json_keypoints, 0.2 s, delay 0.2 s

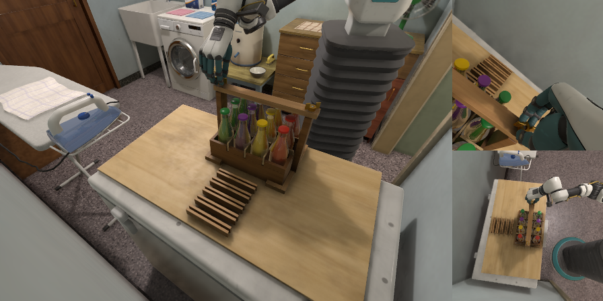R 485 -503 1114, 2 1 -100, 97 -26 1, 10, tips 15 33 125, 21 58 126, 4 59 125, -12 52 121, -28 55 109. Base. Camera 1090 -345 1425, -69 -17 -70, -22 98 -3
{"arm": {"points": [482.5, -504.1, 1234.0, 470.0, -498.6, 1113.8, 499.2, -506.5, 1114.2], "thumb": [15.3, 33.2, 124.6], "index": [20.9, 57.9, 125.8], "middle": [3.8, 59.0, 125.5], "ring": [-12.1, 52.2, 121.4], "little": [-27.8, 54.5, 109.3]}, "base": [0.0, 0.0, 0.000]}

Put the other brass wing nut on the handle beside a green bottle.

{"arm": {"points": [482.9, -504.2, 1233.3, 476.5, -498.0, 1113.2, 494.0, -507.7, 1113.4], "thumb": [16.3, 48.1, 119.5], "index": [19.7, 48.8, 122.6], "middle": [4.6, 54.1, 123.4], "ring": [-12.1, 50.4, 120.5], "little": [-27.7, 54.5, 109.3]}}
